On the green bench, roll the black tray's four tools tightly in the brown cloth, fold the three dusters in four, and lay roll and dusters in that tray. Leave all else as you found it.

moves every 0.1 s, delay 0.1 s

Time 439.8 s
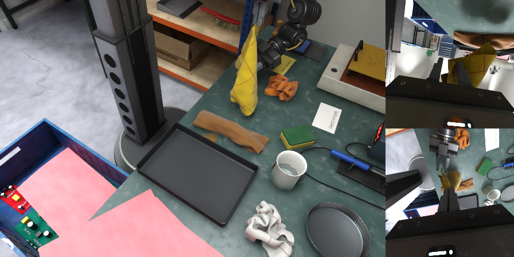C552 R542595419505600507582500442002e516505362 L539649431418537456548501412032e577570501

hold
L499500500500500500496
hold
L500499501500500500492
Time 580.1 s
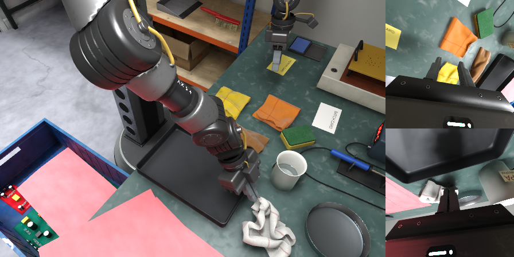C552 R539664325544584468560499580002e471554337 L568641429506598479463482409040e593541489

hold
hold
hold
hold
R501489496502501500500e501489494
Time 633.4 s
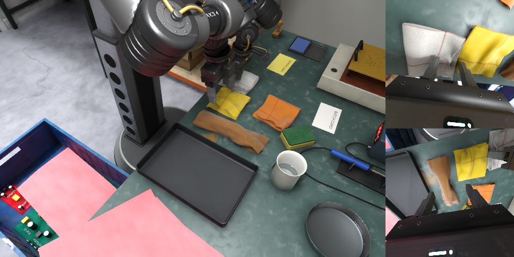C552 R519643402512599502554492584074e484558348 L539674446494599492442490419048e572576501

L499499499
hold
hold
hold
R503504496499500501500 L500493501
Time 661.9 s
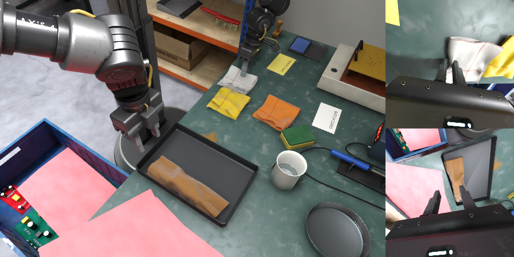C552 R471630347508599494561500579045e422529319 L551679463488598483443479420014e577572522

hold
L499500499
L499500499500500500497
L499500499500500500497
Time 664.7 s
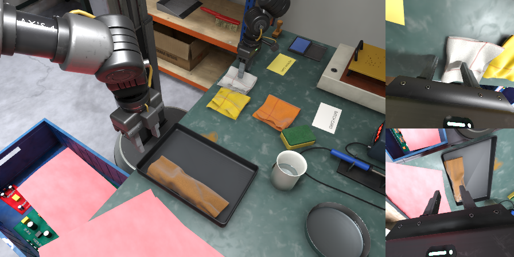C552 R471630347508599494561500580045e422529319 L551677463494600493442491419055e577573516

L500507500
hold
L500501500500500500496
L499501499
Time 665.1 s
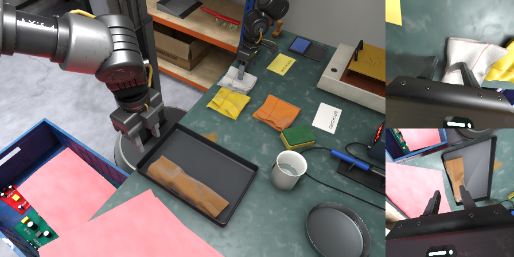C552 R471630347509599494561500579045e422529319 L551679463495600493442491419055e576573515

L499501498499500500492
L498501497498500501500
L498501498499500501496
L497501497499500501500
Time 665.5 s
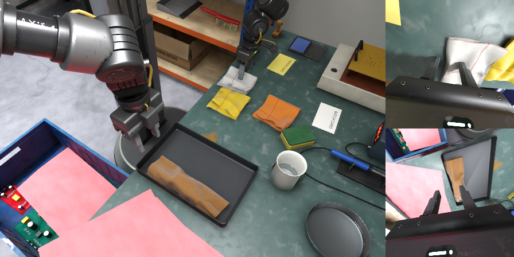C552 R471630347508599494561500580045e422529319 L551679463494600492442491419044e576573515

L498501497498500501496
L497501496497500502500
L498501497498500502495
L498501496498500502500
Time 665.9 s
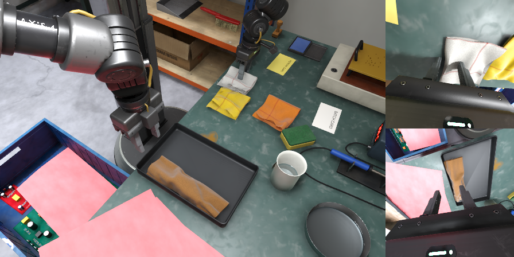C552 R471630347508599494561500580045e422529319 L550679462494599491442489419041e576573516

L499501497498500501496
L498502496497500502500
L498501497497500502495
L498502496497500502500
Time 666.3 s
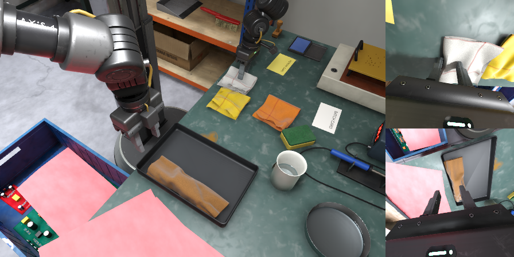C552 R471630347509599494561500580045e422529319 L550679461492599489443486419029e576573517

L498502497497500502495
L498502496496500503500
L498502496496500503496
L497502496
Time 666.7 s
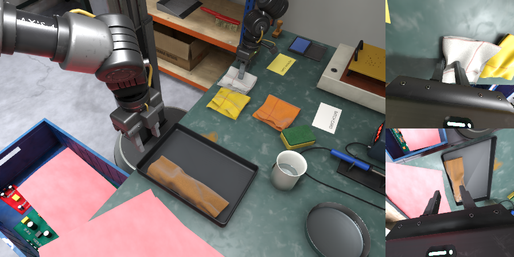C552 R471630347509599494561500580045e422529319 L549679461489598485443482420022e576573519

L496502494498500501494
L495502493
L497501496499500501493
L497501495
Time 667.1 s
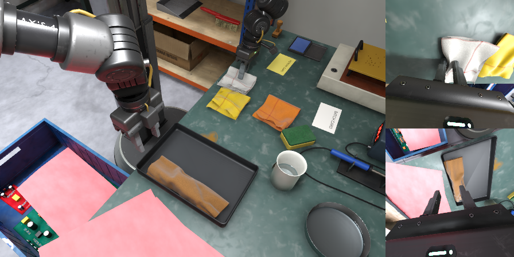C552 R471630347508599494561500579045e422529319 L548679460489598484443481420017e576573518

L499500498499500500497
L499500498
L500500499500500500503
hold
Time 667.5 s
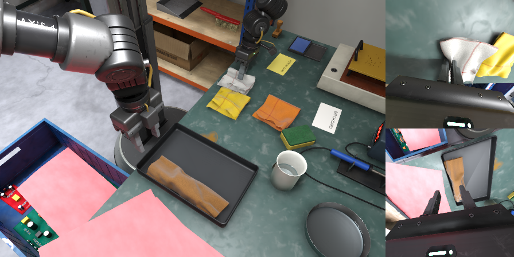C552 R471630347508599494561500579045e422529319 L547679459488598483443479420006e576574518

hold
L500500501500500500497
L500500501
L500500500
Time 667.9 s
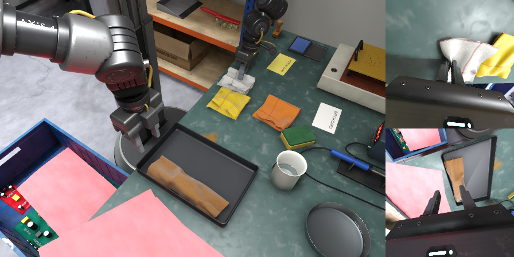C552 R471630347508599494561500579045e422529319 L547679458488598483443479420009e576574518

L500500500500500500497
L500500499500500500497
hold
hold
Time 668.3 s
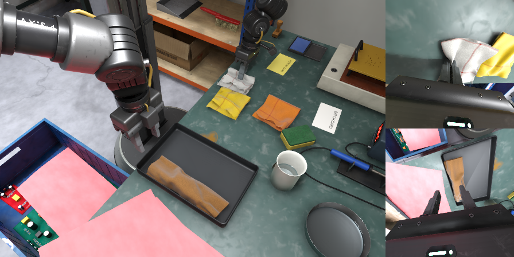C552 R471630347508599494561500579045e422529319 L547679458488598483443479420003e576574518

hold
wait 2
L500499500
L500495500501500499500
L501490500502500498500
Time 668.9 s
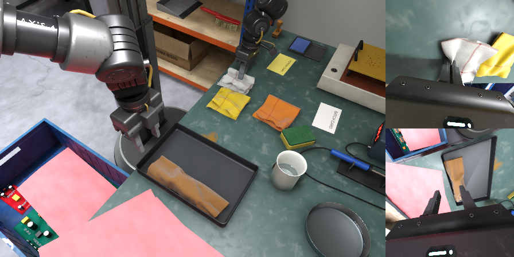C552 R471630347508599494561500580045e422529319 L547678458488598484443480420003e576574518

L501488501503500498500
L501487501503500498500
L500486500503500499500
L499484499503500499500
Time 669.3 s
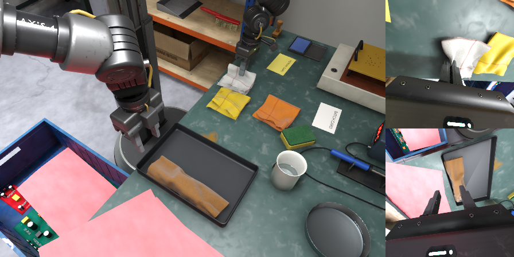C552 R471630347508599494561500579045e422529319 L548672458491599487443485419003e578571516

L498483498503500498500
L498481496503500497500
L497479494503500498500
L496478492504500498500
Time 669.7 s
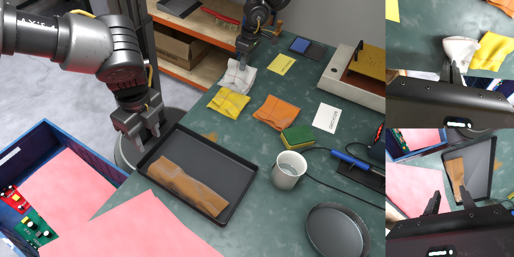C552 R471630347508599494561500579045e422529319 L547664457494599491442489419003e580569513

L496478492504500498500
L496479493504500498500
L497480495503500498500
L498481495e505490482
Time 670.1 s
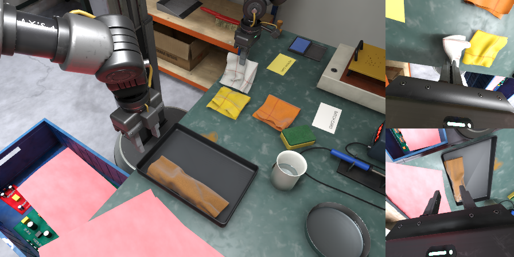C552 R471630347508599494561500579045e422529319 L545656454497600495442495418003e581567506

L498482495502500499500e508486481
L498483495e509482478
L498483496502500499500e509480477
L499483496502500499500e508479477
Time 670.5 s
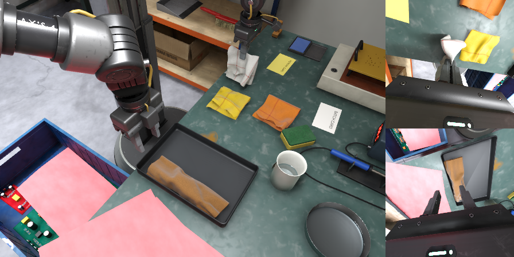C552 R471630347508599494561500579045e422529319 L544648452499600497442497418003e584562498

L499484497502500499500e507479478
L499487498e505482482
L500493499501500500500
hold
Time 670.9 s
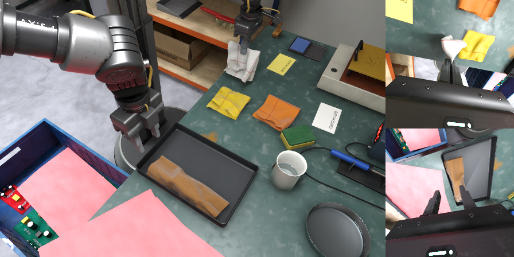C552 R471630347508599494561500579045e422529319 L544642451500600499442500418003e587552489

hold
hold
hold
hold
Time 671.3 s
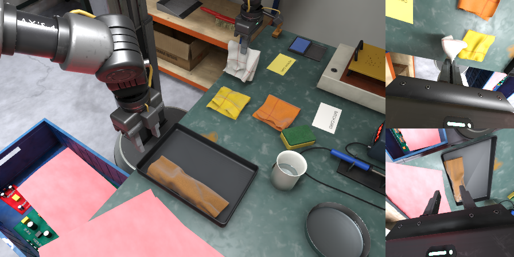C552 R471630347508599494561500580045e422529319 L544642451500600500442500418003e587552489

hold
hold
hold
hold
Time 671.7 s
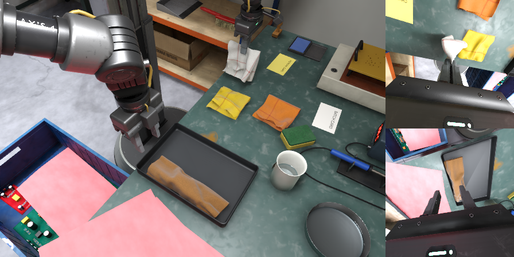C552 R471630347508599494561500579045e422529319 L544642451500600500442500418003e587552489

hold
L500499500
hold
hold
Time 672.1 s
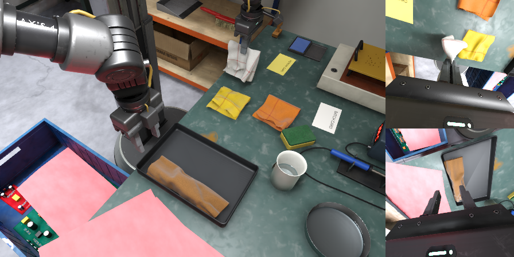C552 R471630347508599494561500579045e422529319 L544642451500600500442500418003e587552489

hold
hold
hold
hold
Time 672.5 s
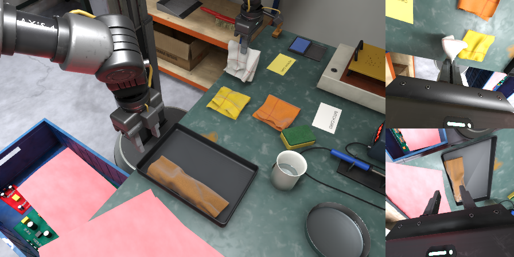C552 R471630347508599494561500579045e422529319 L544642451500600500442500418003e587552489

hold
hold
B500500497
B500500489
B500500478
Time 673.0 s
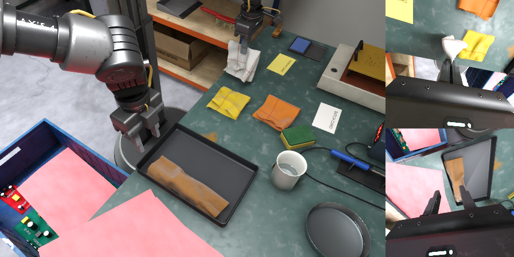C552 R471630347508599494561500579045e421529319 L544642450500600500442499419003e587552487

B500500465
R498500499 B500500454
L498500499 B500500445
R498500500 B500500438
